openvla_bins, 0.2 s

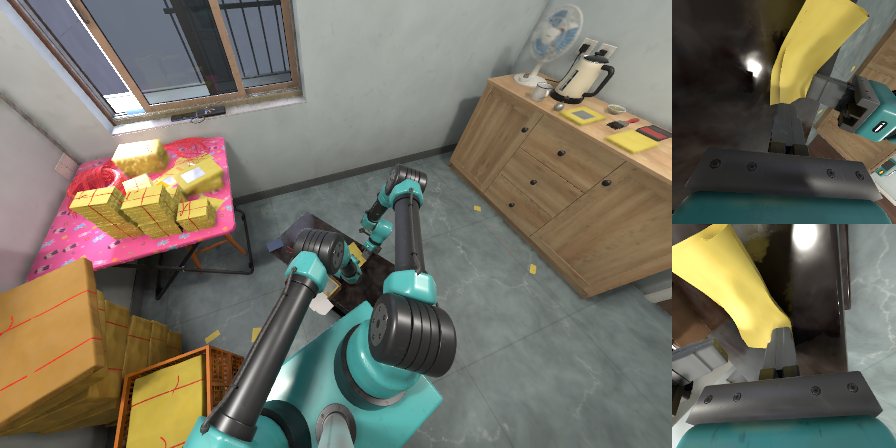R 157 169 1185, -37 78 50, 64 -17 75, 0. L 93 205 1114, 44 16 88, 60 -79 -15, 0. Camera 1492, 0 -59 -81

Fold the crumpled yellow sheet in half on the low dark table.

128 128 128 128 128 128 0 128 128 128 128 128 128 0
